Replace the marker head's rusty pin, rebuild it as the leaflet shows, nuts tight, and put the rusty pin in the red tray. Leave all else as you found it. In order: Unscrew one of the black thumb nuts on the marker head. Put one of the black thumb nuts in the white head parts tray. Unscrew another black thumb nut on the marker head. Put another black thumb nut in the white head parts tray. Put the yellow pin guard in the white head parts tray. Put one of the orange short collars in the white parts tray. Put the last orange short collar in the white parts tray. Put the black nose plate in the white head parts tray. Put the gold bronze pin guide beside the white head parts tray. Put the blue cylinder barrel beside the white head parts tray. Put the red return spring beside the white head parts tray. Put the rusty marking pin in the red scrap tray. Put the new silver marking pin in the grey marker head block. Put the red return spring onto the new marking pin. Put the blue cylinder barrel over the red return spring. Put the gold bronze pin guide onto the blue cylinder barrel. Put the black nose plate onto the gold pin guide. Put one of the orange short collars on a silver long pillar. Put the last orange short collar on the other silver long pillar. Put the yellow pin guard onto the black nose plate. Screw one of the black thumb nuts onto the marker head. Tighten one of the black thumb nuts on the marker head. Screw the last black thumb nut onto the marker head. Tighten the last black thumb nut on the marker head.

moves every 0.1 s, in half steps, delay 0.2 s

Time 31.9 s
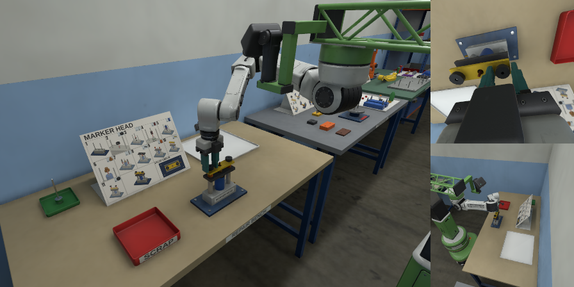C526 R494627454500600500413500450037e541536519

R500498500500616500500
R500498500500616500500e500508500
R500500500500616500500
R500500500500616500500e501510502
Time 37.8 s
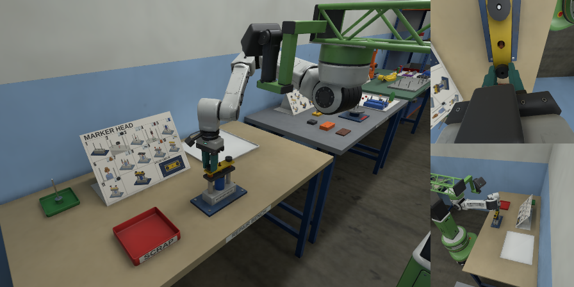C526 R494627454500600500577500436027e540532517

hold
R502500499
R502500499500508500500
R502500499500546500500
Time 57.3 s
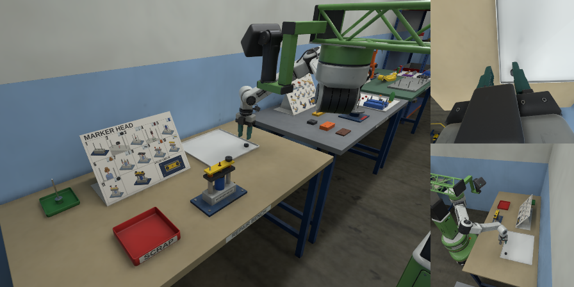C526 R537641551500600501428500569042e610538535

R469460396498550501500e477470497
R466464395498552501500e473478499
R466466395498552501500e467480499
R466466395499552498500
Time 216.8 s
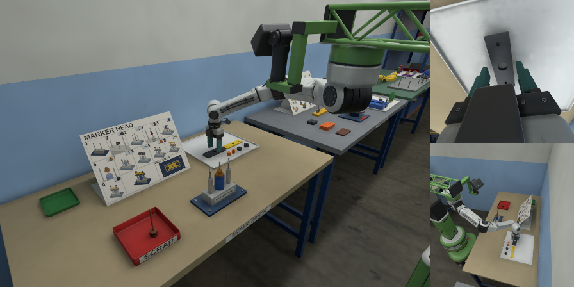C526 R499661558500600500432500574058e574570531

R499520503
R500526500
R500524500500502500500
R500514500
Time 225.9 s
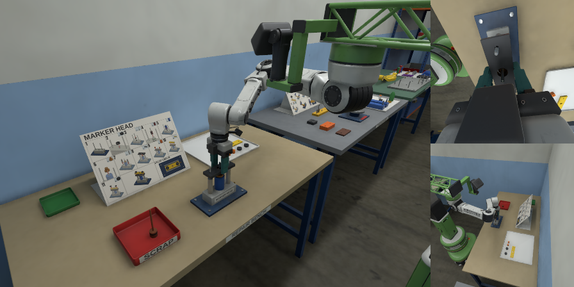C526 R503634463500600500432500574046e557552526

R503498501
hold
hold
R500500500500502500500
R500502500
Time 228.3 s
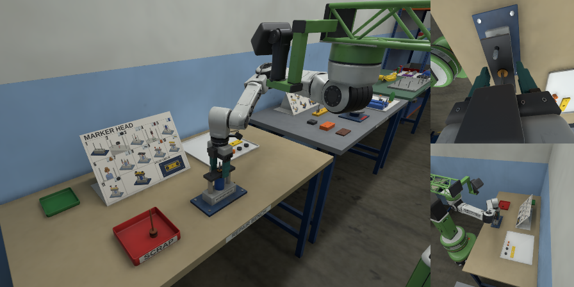C526 R503638463500600500433500574058e557555526

R500462500
R500440500
R501426502
R504436509
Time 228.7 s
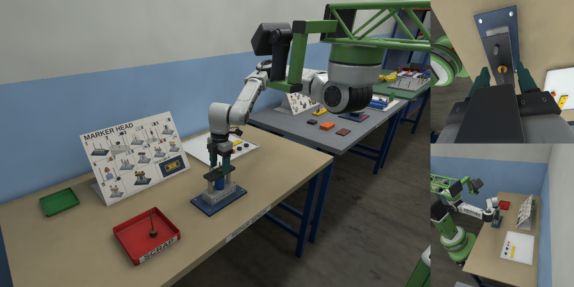C526 R503628463500600500433500574058e557549526

R505458522e524464509
R513480553
R519492581
R522504600
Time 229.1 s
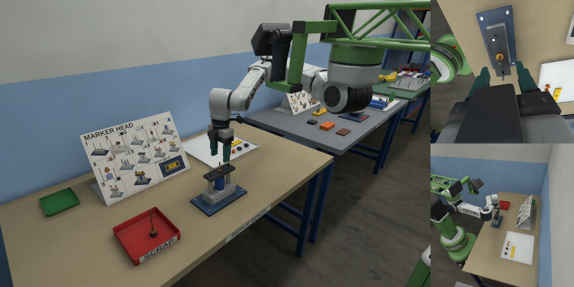C526 R505620471500600500433500574058e563542528

R523512606
R524516608e574500520
R525520605e574500518
R525524605e565504513
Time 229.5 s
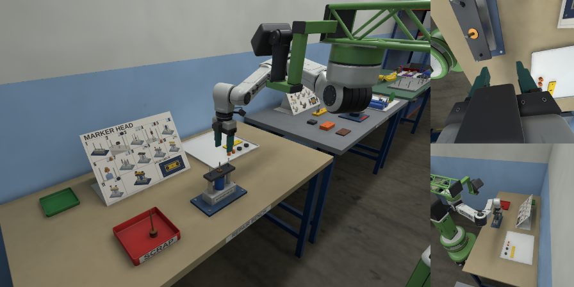C526 R510623493500600500433500574058e580542534

R525526605
R524530603
R523532601
R523534601
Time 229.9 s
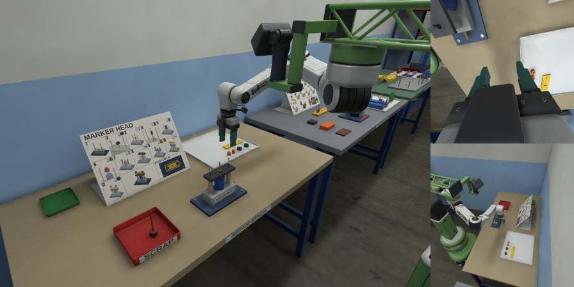C526 R514628512500600499433500574058e593545537

R523538601e534516502
R522542600
R522546598
R520552594
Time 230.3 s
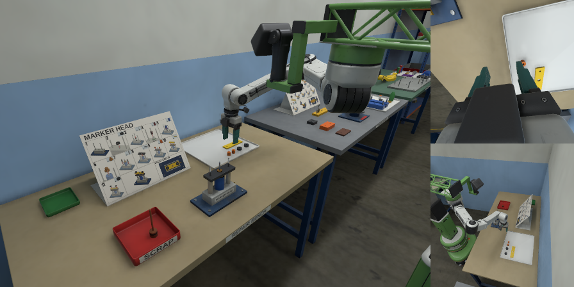C526 R520638536500600499433500574058e601549537

R521560587
R519570577e493542499
R515576563
R509564540
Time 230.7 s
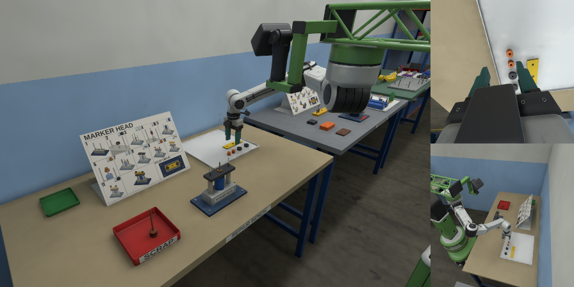C526 R524649552500600499433501574058e602558537

R504548518
R500524504
hold
R499500498
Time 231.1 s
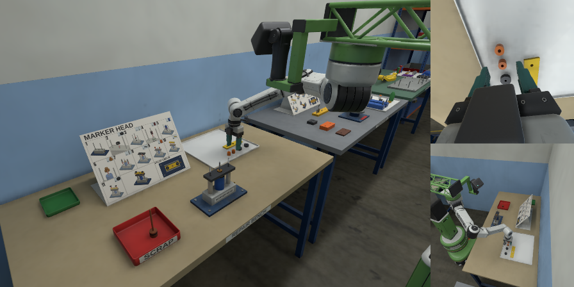C526 R525660558500600500433500574058e600565536

hold
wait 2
R500512500500500500472
R500524500
R500530500
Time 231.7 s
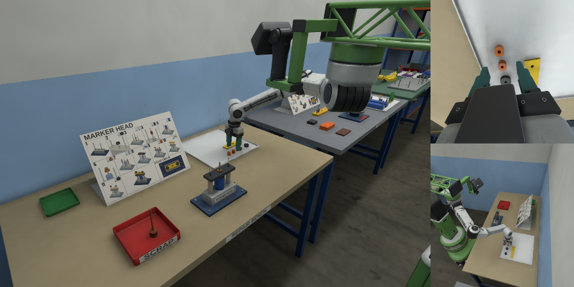C526 R525661558500600500433500574058e600565536

R501528502
R502518499
hold
hold
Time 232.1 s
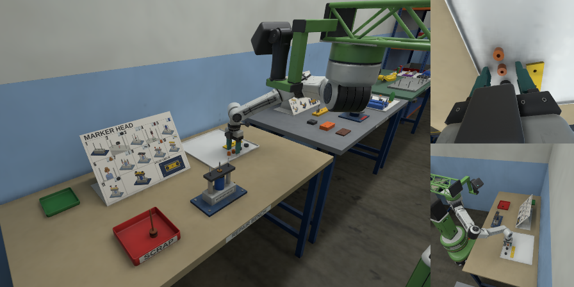C526 R525667558500600500433500574041e599570535

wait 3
R500500500
hold
hold
R500498500500500500470
hold
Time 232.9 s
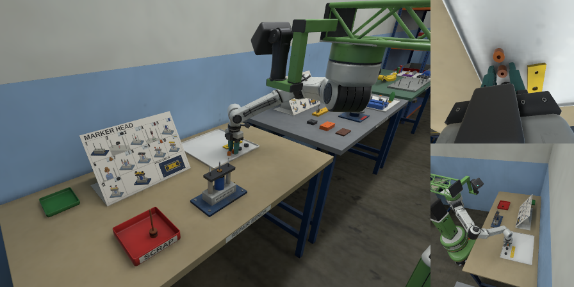C526 R525666558500600500433500574030e599569536

hold
R500500500
hold
hold
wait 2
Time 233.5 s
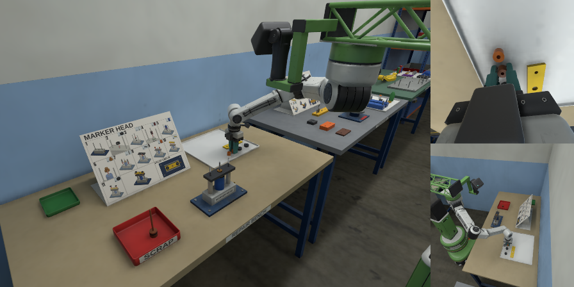C526 R525666558500600500433500574019e599569536

R500490500e497486503
R500474500
R497450488
R493428470
R486420449
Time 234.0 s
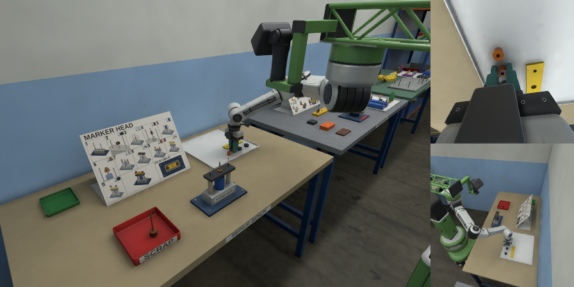C526 R525663558500600500433500574019e600565536

R480424430e500448504
R473434416
R472444407
R472450403
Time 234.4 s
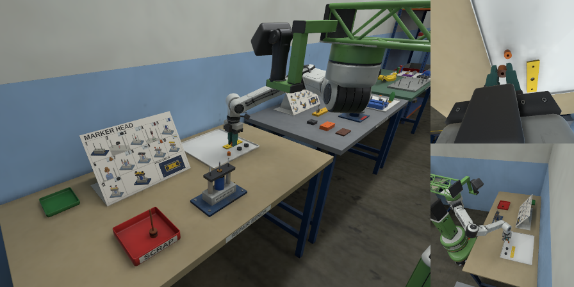C526 R521647546500600500433499574019e601555537

R471454401
R471458399e462472497
R471460399e452472495
R469462400e454478494
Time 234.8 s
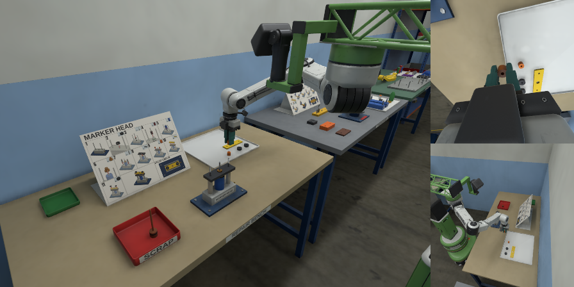C526 R515637526500600500433500574019e595550537

R471466399e446486491
R470468397
R469468396
R469474396
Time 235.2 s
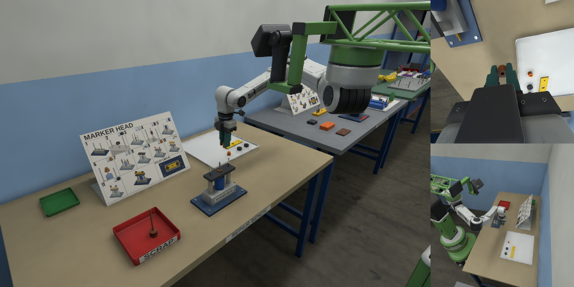C526 R508628502500600500433500574019e584546535

R469472396e424490477
R469474396e419488470
R469478396e417490465
R469484396
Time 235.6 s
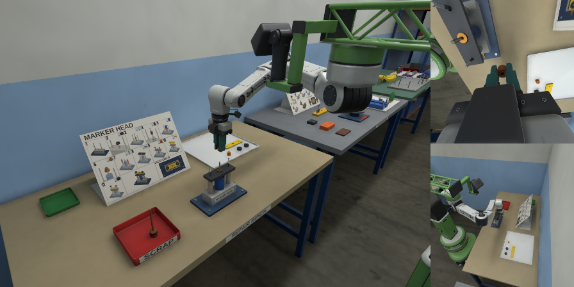C526 R502623482500600500433500574019e568544531

R470488397
R476496412
R483506437
R489510465
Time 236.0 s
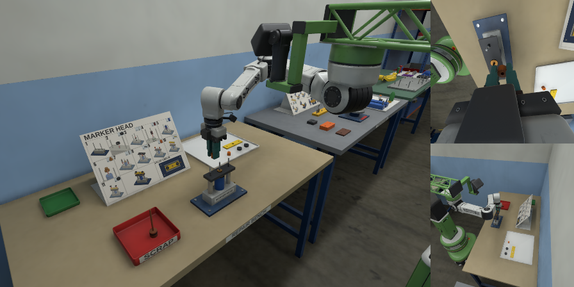C526 R496620461500600500433500574019e551544522

hold
hold
hold
R500508500
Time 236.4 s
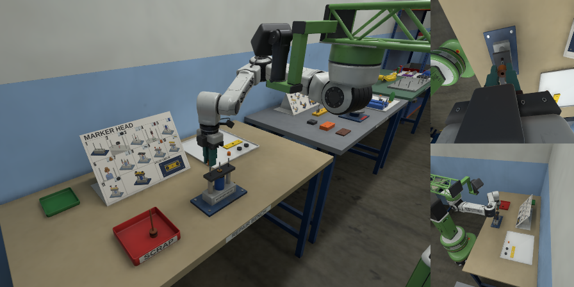C526 R494622454500600500433500574019e548546520

R502518499e497502497
R502524499e497508499
R500526500
R500536500
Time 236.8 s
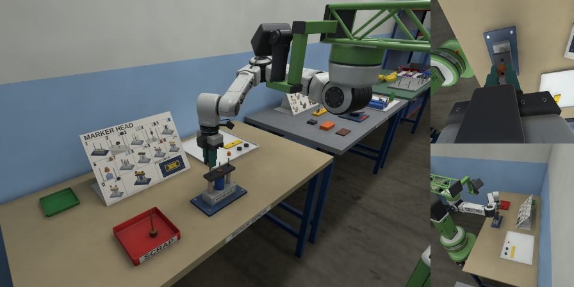C526 R494624454500600500433500574019e547547520

R500544500
R500538500
R500524500
R502512499
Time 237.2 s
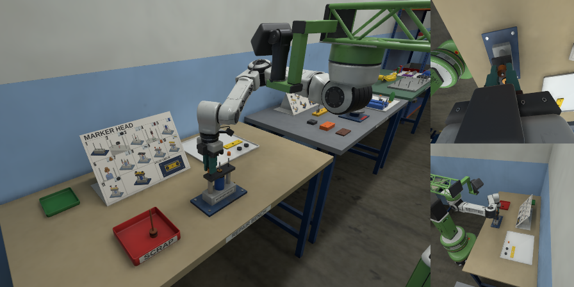C526 R494632454500600500433500574019e547553519

hold
hold
R500500500500500500513
hold
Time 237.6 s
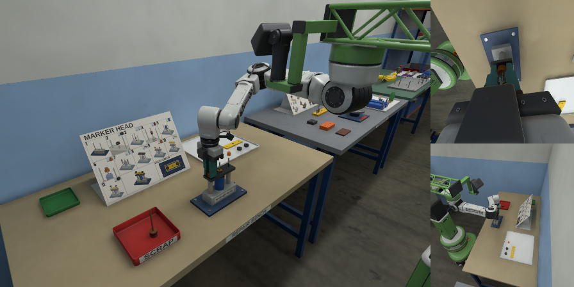C526 R494634454500600500433500574019e546554519

hold
hold
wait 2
R500490500
R500474500
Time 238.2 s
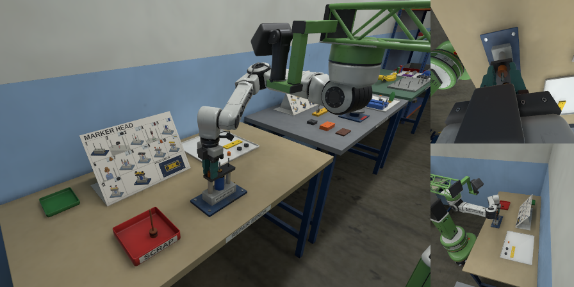C526 R494634454500600500433500574032e546554519

R500454500e503466501
R500440500e502454499
R504444509
R508462527
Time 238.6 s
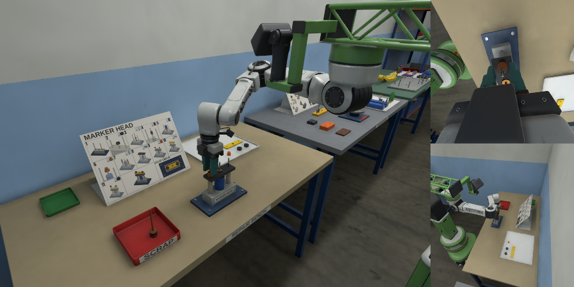C526 R494628454500600500433500574032e547548520

R513484553
R520498579
R525510596
R526518602e575502537
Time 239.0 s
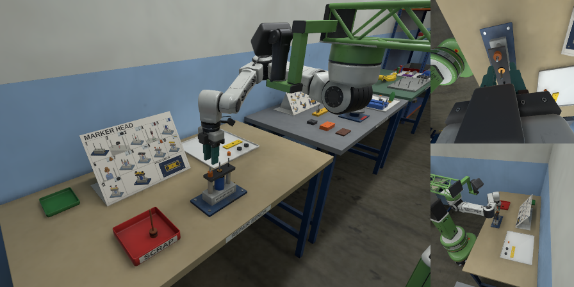C526 R497621465500600500433500574032e556545525

R526522602e573502531
R526522602e574504528
R526526602e570508524
R525528601
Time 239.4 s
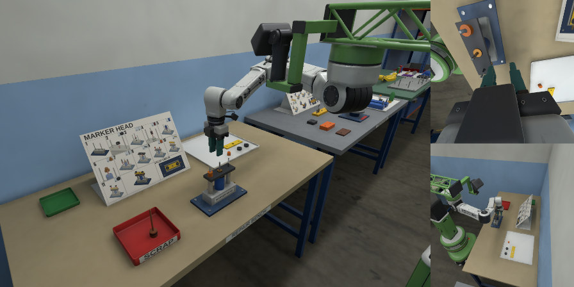C526 R502625486500600500433500574032e572545532

R525530601
R525532601
R525536601e545512508
R524538599
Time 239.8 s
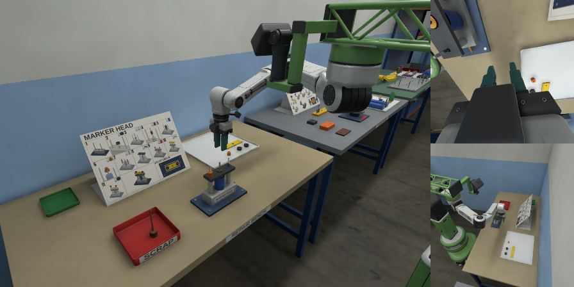C526 R507632508500600499433500574032e585549536

R523538597
R525540596
R524544594
R524550592e518526501
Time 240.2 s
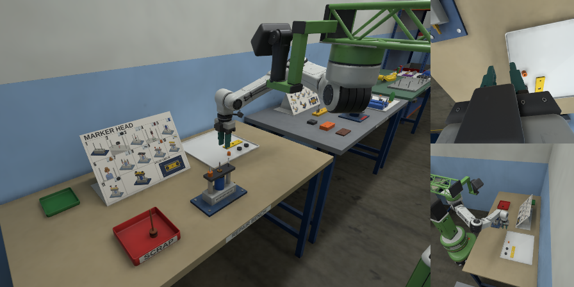C526 R512639526500600499433500574032e593553537

R521556587e506530499
R520562579e499538498
R515560559
R508550534
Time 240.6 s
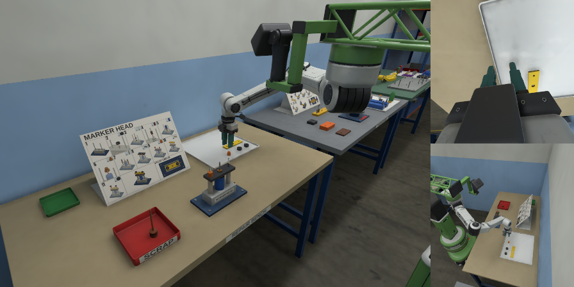C526 R517652547500600499433501574032e595560537

R502532514
R500514504
R500502500
hold
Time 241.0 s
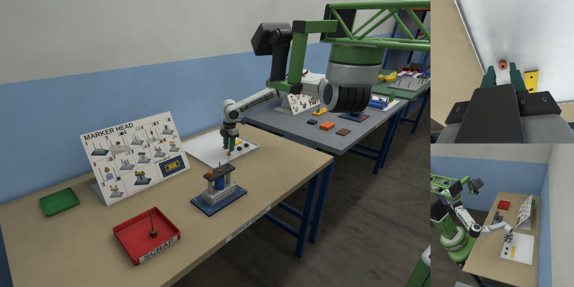C526 R518660552500600500433500574032e595565536

hold
R500512500
R500526500
R502532499
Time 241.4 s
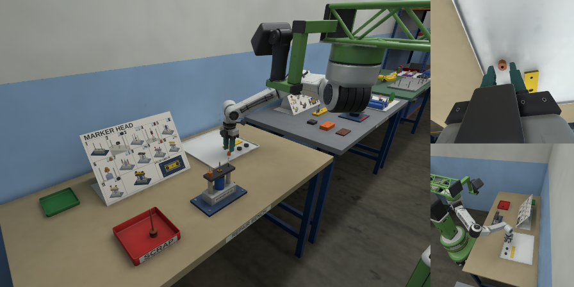C526 R518661552500600500433500574032e595566536

R502528499
R500516500
R500506500
hold
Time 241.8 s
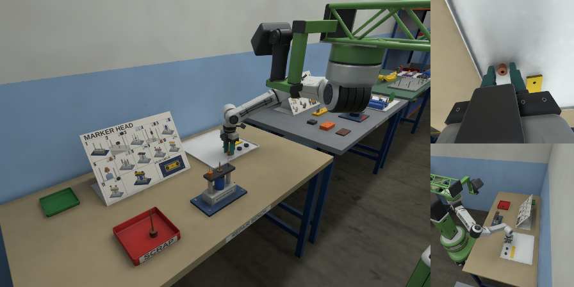C526 R518666552500600500433500574032e594570535

hold
R500498500500500500468
hold
hold
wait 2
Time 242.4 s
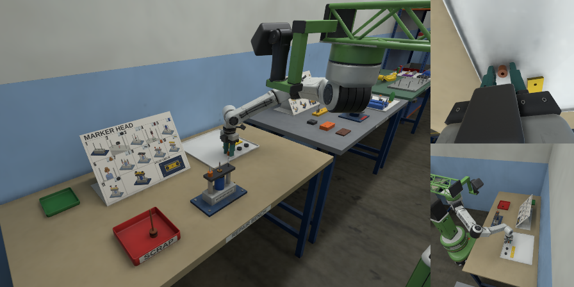C526 R518666552500600500433500574027e594570535

hold
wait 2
R500490500
R500474500e500480504
R500456489e505466506
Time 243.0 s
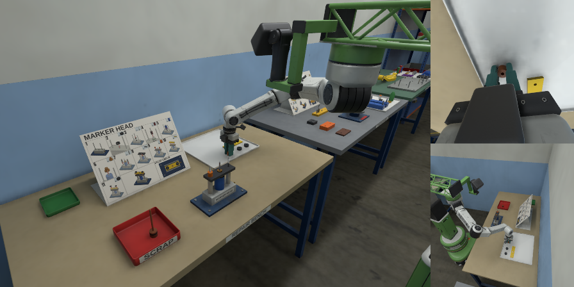C526 R518666552500600500433500574019e594569535

R498442470e514458507
R496434447e516454506
R496432427
R495436415
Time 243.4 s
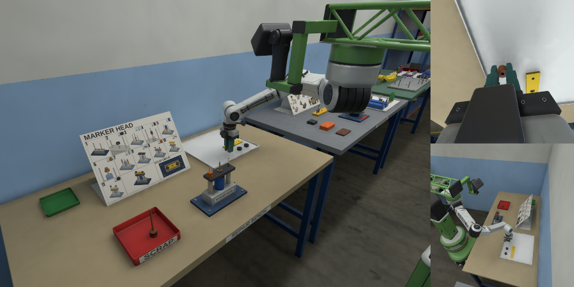C526 R518655546499600500433499574019e596561537

R494440407
R492444403
R492446403
R494450402e479468498
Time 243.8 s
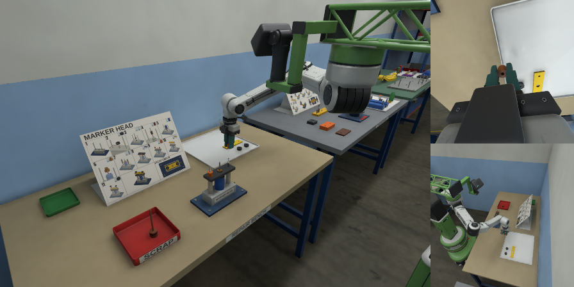C526 R516642527499600500433499574019e597554537

R493452400e472466497
R493454400e465468496
R492454398
R492456398
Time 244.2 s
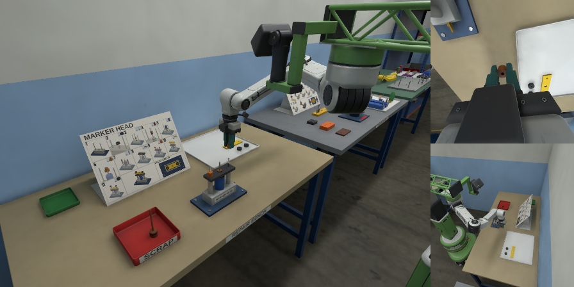C526 R515633509500600500433499574019e592547537

R494462398
R494464398
R493470400e435484483
R492482414
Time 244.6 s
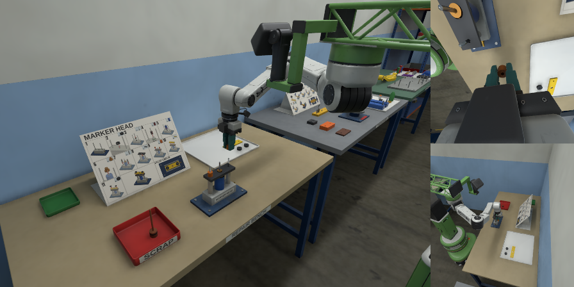C526 R514624488500600500433500574019e581544535

R495498439
R499504468
R499504487
hold
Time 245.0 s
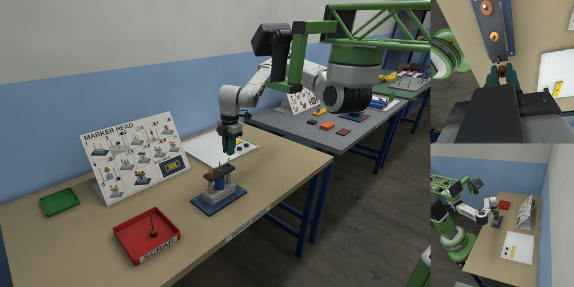C526 R513621472500600500433500574019e571543532

R500500500
hold
hold
R500508500
R502516499
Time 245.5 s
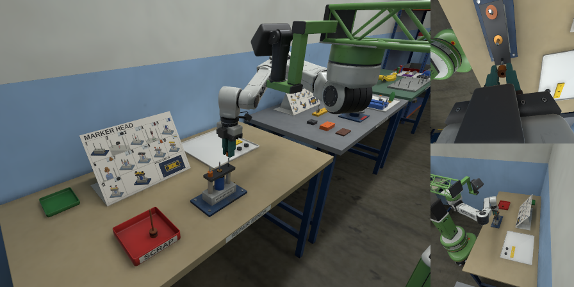C526 R512622471500600500433500574019e571544532

R502524499
R500526500
R500536500
R500544500
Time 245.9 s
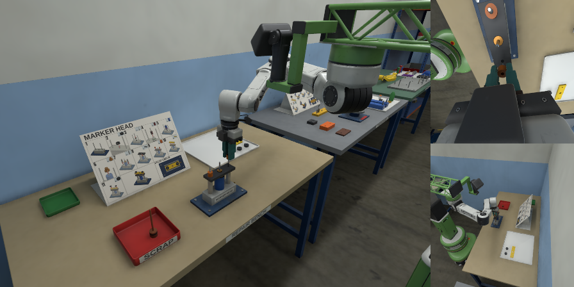C526 R513626471500600500433500574019e570547532

R500538500
R500526500
R502512499
hold
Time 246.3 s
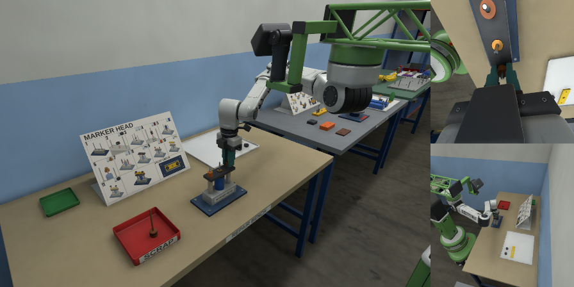C526 R513634471500600500433500574019e570553532

hold
R500500500500500500529
hold
hold
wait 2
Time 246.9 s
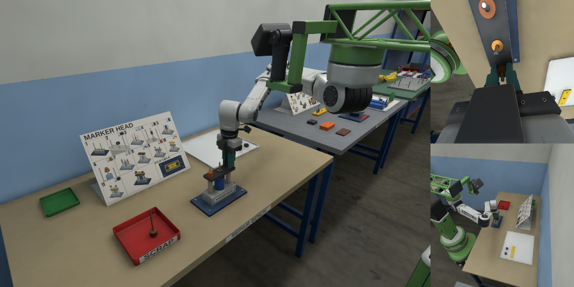C526 R513634471500600500433500574020e570553532

hold
hold
hold
R500498500e498490501
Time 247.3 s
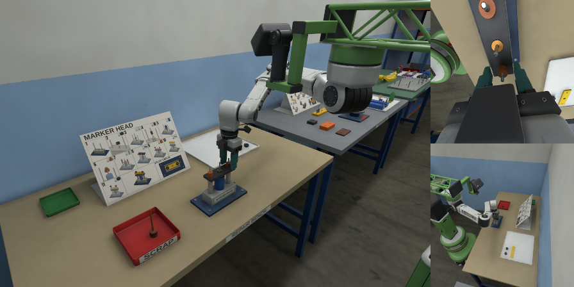C526 R513634471500600500433500574048e570553532

R500482500
R500464500
R500448500
R501442502
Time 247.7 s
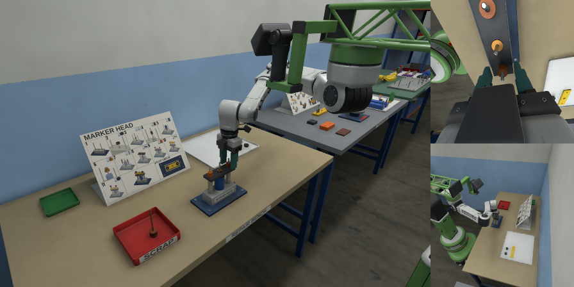C526 R512632471500600500433500574048e570550532

R502454514
R506476532
R508498562
R510510585e565494517
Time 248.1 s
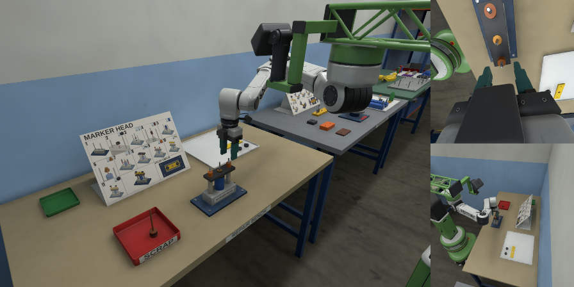C526 R513622473500600500433500574048e574544533

R512518600e568500516
R513520604e567502514
R512524606e559506509
R511526604
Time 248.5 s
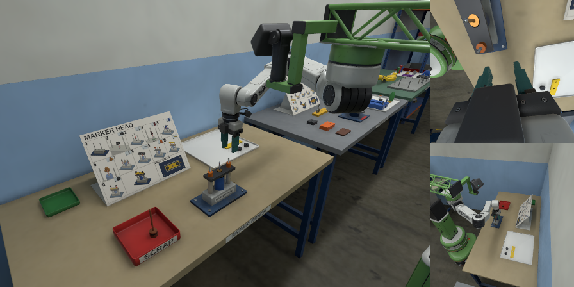C526 R515625494500600500433500574048e587544536

R513528604
R513526604
R513530604
R512530602e522512501
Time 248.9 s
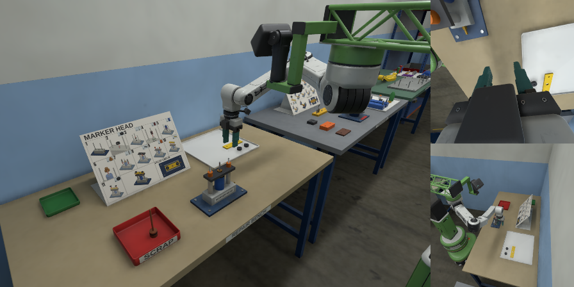C526 R518630514500600500433500574048e598547537

R512532602
R512532602
R512534602
R512536602e496522502
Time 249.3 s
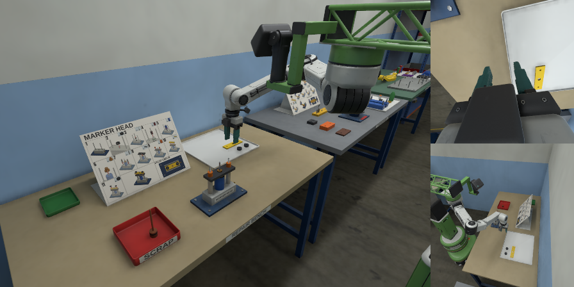C526 R520638538500600499433500574048e602551537

R512538600
R511540598
R511544598
R510548596
